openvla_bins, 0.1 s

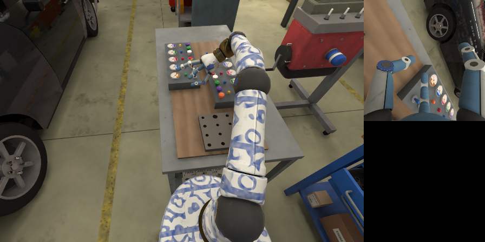R 40 -202 812, -75 52 41, -49 -85 17, 79, tips 0 -30 147, 71 41 146, -26 15 147. Base. Camera 1542, 0 -60 -80

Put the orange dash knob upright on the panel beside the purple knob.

128 128 128 128 128 128 141 128 128 128 128 128 128 128 128 128 129 105 128
